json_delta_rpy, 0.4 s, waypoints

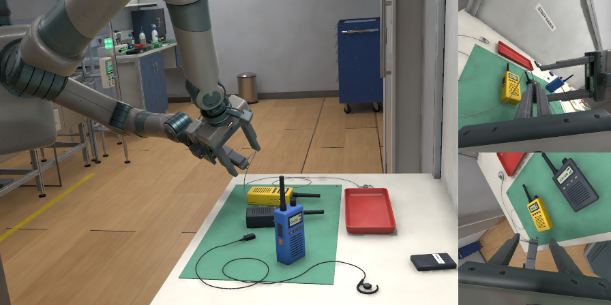R 495 -376 949, 53 33 -78, -83 -1 -56, 76. L 509 -340 929, 17 -96 -24, -54 -29 79, 9. Camera -199 -1467 1336, 49 83 -27, 84 -53 -8

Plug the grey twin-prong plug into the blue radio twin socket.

{"right": {"position": {"x": -26.5, "y": -53.8, "z": 50.0}, "rotation": {"roll": -24.1, "pitch": 8.0, "yaw": -5.6}}, "left": {"position": {"x": -0.3, "y": 1.1, "z": -0.2}, "rotation": {"roll": 0.0, "pitch": 0.0, "yaw": 0.1}, "grip": 0.00}}
